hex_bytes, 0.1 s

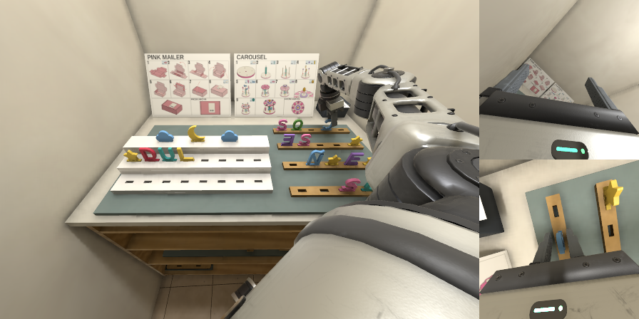R 404 363 617, 42 91 0, 0 0 -100, 28. L -323 -328 196, -9 14 99, 81 -56 16, 110. Base. Head -38 44. Camera 435, 0 69 72, 100 0 0

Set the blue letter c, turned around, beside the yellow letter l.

7F1805811800800800FF4800800800800800800000800800800800800
